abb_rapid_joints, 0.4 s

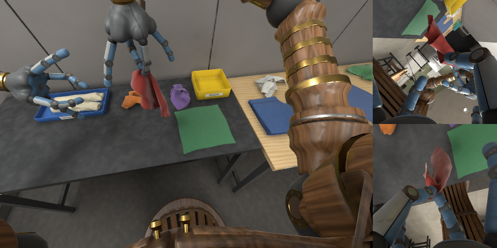R joints 19 108 -73 100 111 -103 -122, 561 60 363, 0 0 -100, -88 -47 0, 0, tips 0 -9 179, 116 0 177, -1 10 179, -119 0 176. L joints 84 84 -85 107 -29 72 15, 566 299 291, 0 -93 -36, 100 0 0, 56, tips 0 38 179, 146 0 157, 0 -38 179, -146 0 158. Torso joints 263. Base. Head -10 54. Camera 108 -10 648, 58 -10 -81, -17 -99 0
T_ROB_R: MoveAbsJ [18.6,108.1,-73.0,99.8,111.2,-102.9,-121.9], vmax, fine, tool0;
T_ROB_R: g_MoveTo 0.0;
T_ROB_R: Set_thumb [0.0,-8.8,179.1];
T_ROB_R: Set_index [116.1,0.2,176.9];
T_ROB_R: Set_middle [-0.7,10.3,179.2];
T_ROB_R: Set_ring [-118.8,0.3,176.2];
T_ROB_L: MoveAbsJ [84.0,84.2,-84.5,107.1,-28.9,72.0,15.1], vmax, fine, tool0;
T_ROB_L: g_MoveTo 56.2;
T_ROB_L: Set_thumb [0.0,37.9,179.2];
T_ROB_L: Set_index [146.0,-0.1,157.1];
T_ROB_L: Set_middle [-0.4,-37.9,178.8];
T_ROB_L: Set_ring [-145.6,0.1,157.6];
Set_torso [263.4];
Set_base [0.0,0.0,0.0];
Set_head [-9.9,54.0];

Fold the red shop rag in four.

T_ROB_R: MoveAbsJ [18.8,107.9,-72.7,100.0,111.2,-103.2,-124.0], vmax, fine, tool0;
T_ROB_R: Set_thumb [0.0,3.4,172.0];
T_ROB_R: Set_index [116.1,0.2,177.1];
T_ROB_R: Set_middle [0.1,-6.8,169.1];
T_ROB_R: Set_ring [-118.5,0.3,176.4];
T_ROB_L: MoveAbsJ [84.0,83.7,-84.5,107.6,-28.7,71.3,15.2], vmax, fine, tool0;
T_ROB_L: g_MoveTo 56.3;
T_ROB_L: Set_thumb [0.0,38.0,179.2];
T_ROB_L: Set_index [145.6,-0.1,157.0];
T_ROB_L: Set_middle [-0.4,-38.0,178.7];
T_ROB_L: Set_ring [-146.3,0.1,157.4];
Set_torso [264.2];
Set_base [-0.1,-0.1,0.0];
